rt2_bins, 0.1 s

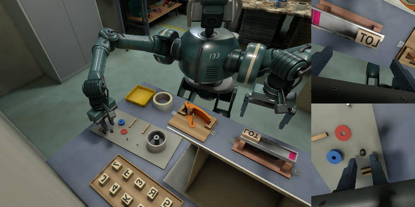R 551 -238 898, 0 0 -100, 100 -9 0, 25. L 352 301 1009, 0 0 -100, 0 -100 0, 110. Base. Camera 869 229 1513, -59 -40 -70, -49 87 -7

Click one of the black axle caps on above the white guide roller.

0 129 131 123 128 129 130 196 128 128 128 128 128 128 0 128 128 128
